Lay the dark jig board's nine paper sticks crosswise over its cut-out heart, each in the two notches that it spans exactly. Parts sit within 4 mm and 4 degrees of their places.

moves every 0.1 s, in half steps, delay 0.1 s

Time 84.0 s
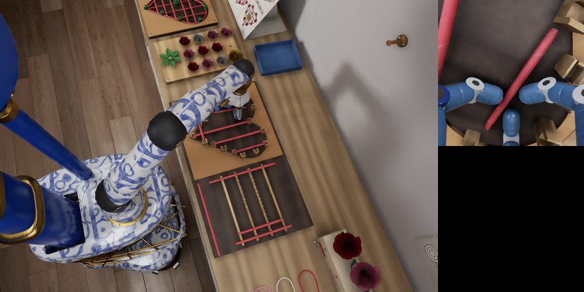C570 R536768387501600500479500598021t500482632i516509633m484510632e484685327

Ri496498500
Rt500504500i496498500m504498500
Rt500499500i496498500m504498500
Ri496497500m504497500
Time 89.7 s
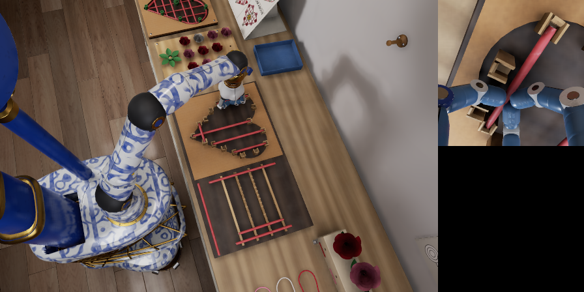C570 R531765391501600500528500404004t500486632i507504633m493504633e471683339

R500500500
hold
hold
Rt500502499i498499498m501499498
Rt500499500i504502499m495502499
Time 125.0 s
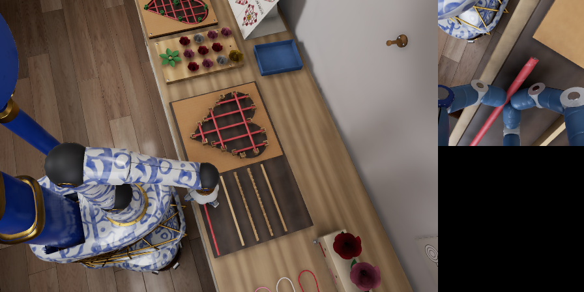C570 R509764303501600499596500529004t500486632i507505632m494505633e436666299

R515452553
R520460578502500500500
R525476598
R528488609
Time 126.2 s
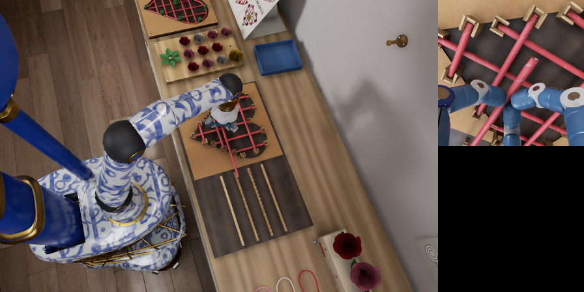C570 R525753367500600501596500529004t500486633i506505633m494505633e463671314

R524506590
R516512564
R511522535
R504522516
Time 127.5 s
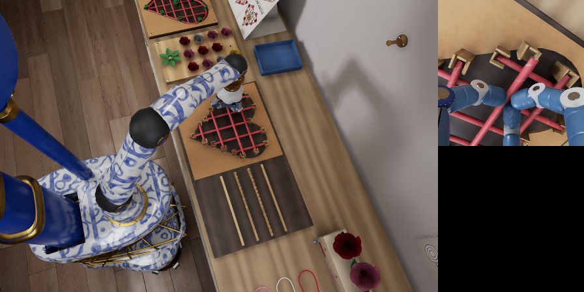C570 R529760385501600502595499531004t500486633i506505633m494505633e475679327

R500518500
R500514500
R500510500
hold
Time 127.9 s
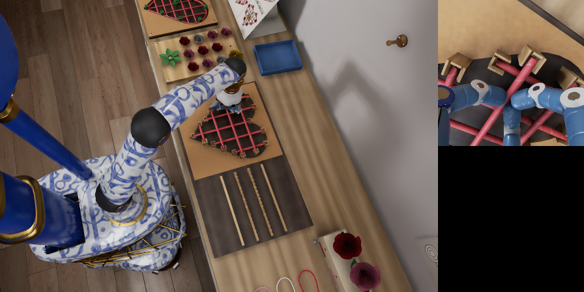C570 R529763385501600502595499531004t500486633i506505633m494505633e475679327

hold
hold
Rt500503498i498497497m503497497
Rt500499499i503500499m497500498
Rt500495500i509504500m491504500
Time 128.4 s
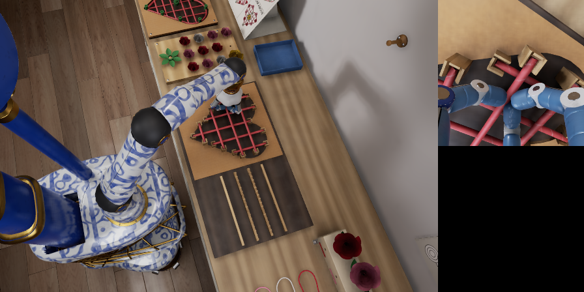C570 R529763386501600502595499531005t500486632i507505632m493505632e475679327

Rt500493500i511505500m489505500
Ri509504501m491505501
hold
Rm498501500
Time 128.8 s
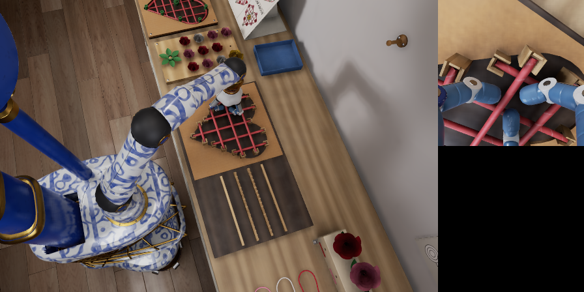C570 R529763386501600502595499531024t500479632i517510633m483510633e475679327

hold
R500498500
R500494500
R500486498
R500476498
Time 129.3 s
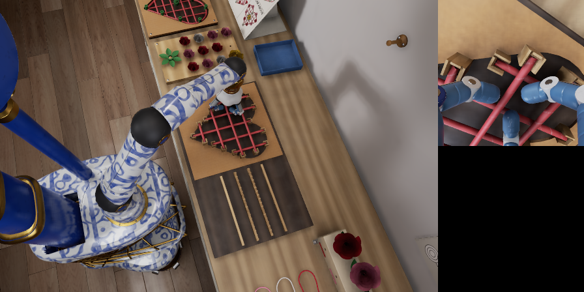C570 R529762385501600502595498531025t500479632i518510633m482510632e475679327

R500466498500504500500
R498460496501514496500
R495460491503528492500
R492458483504542487500
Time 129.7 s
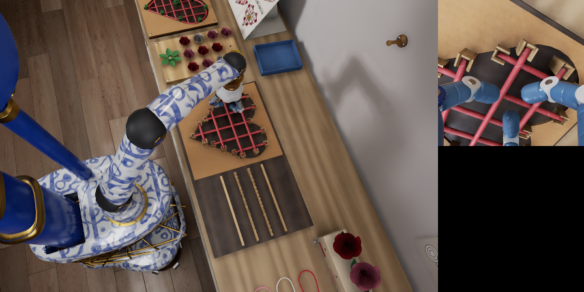C570 R529755385503600503597496523025t500479632i518510633m482510632e473677325

R489458479508552485500
R489458479512556484500
R489458479514558484500
R489460477516558484500
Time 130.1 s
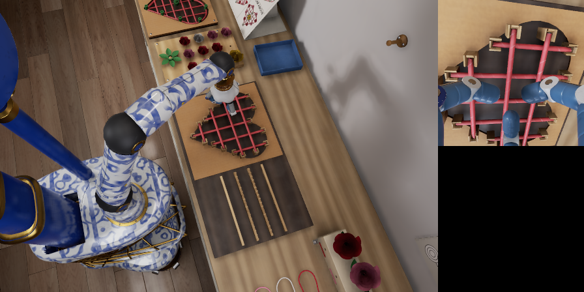C570 R527745380517598507597485483025t500479632i518510633m482510632e462672320

R489458477518558486500
R489458477521560487500
R489460479523558487500
R489458479525556487500
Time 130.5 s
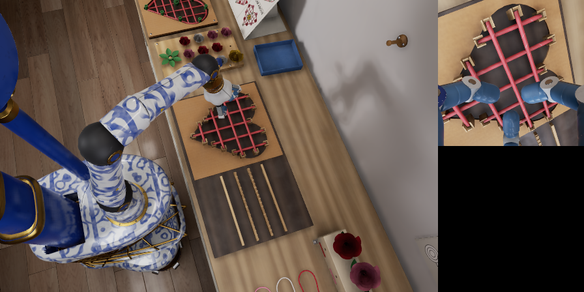C570 R525736376531594512577482439025t500479632i518510633m482510632e451668312

R489458477527556489500
R489458477529556490500
R489460477531554490500
R489460477533552490500
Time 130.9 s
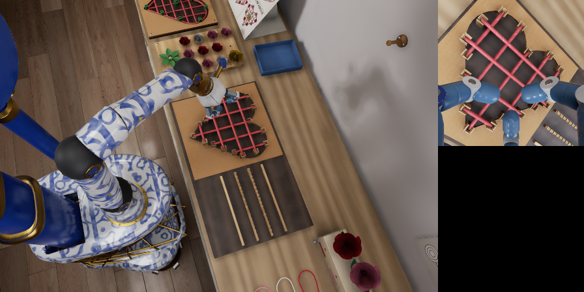C570 R523726370547587516539496408025t500479632i518510633m482510632e438666301

R489458479535552489500
R489460479537552491500
R492462481535544493500
R494464483530536494500
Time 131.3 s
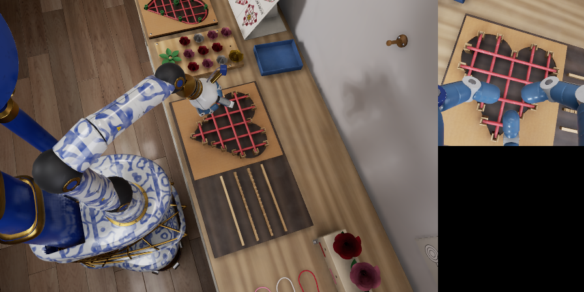C570 R521716365559579520503522403025t500479632i518510633m482510632e428667294

R495472489522526495500
R497484494514516498500
R499492496
hold
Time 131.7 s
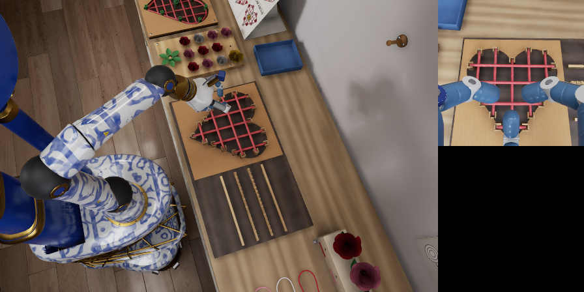C570 R520712364563575521491533406025t500479632i518510633m482510632e425667292

R500500500500500500500
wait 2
Rt500495500i505503500m495503500
Rt500489501i510506500m490505500
Rt500487505i513508506m486508506
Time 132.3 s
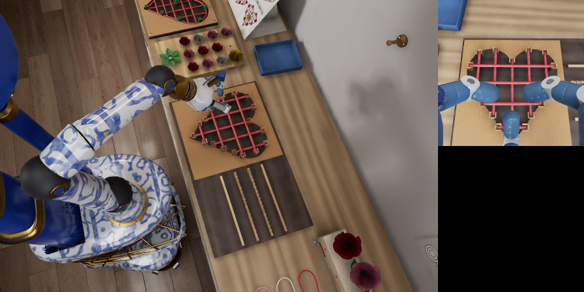C570 R520712364563575521491533406035t500474633i522512633m478513632e425667292

Rt500485511i515509513m487507512
Rt500483512i513508511m485509512
Rt500482508i515509507m484509508
Rt500483504i515509503m484509504
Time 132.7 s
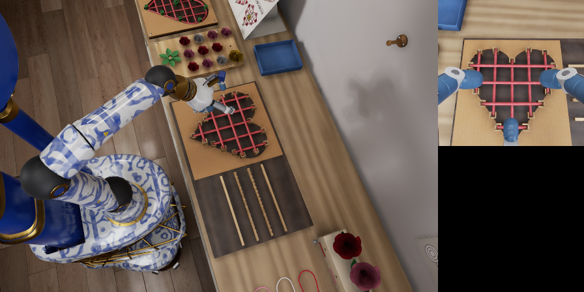C570 R520712364563575521491533406072t500456645i538522645m462522645e425667292

Rt500483501i517510501m484509501
Rt500482500i516509500m484509500
Rt500482499i516509499m484509499
Rt500483500i516509500m484509500
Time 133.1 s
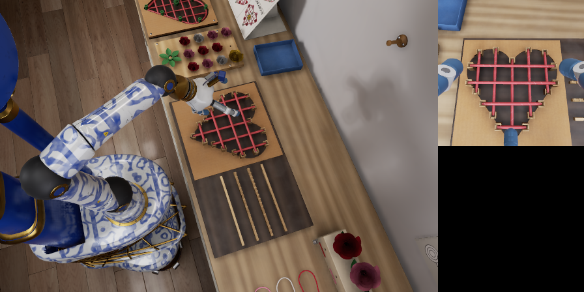C570 R520712364563575521491533406124t500430647i560535647m439535647e425667292

hold
Rt500493500i505503500m495503500
hold
Rt500499500
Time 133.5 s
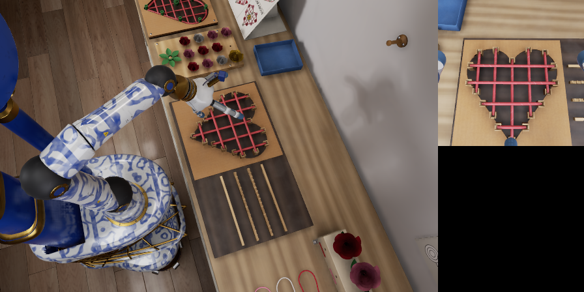C570 R520712364563575521491533406142t500418647i571541647m429541647e425667292

Rt500501500
hold
hold
hold
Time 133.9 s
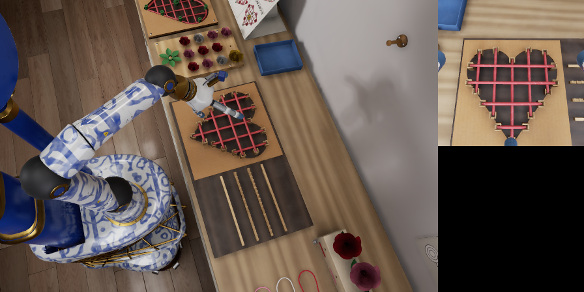C570 R520712364563575521491533406142t500418647i571541647m429541647e425667292

hold
hold
hold
hold
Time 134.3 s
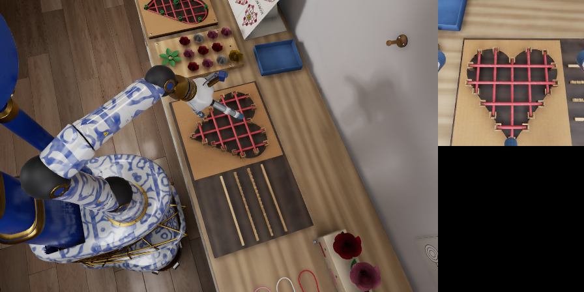C570 R520712364563575521491533406142t500418647i571541647m429541647e425667292

done
